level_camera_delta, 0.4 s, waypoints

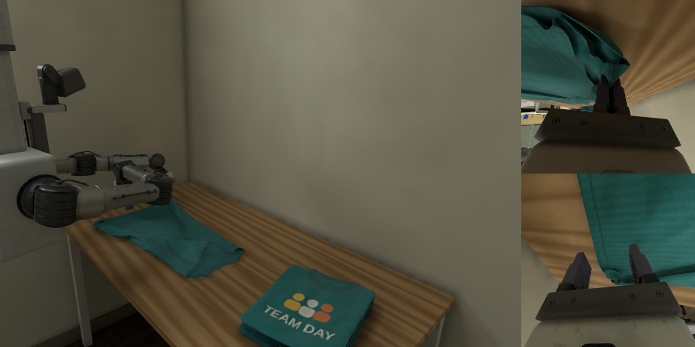R -597 611 1485, -13 98 18, 76 21 -62, 62. L -436 621 1630, 38 87 -31, 81 -15 57, 4. Base. Camera 690, 1 29 96, 100 -3 0

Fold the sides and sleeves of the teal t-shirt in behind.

R493495479507464495492 L497498500500500502501
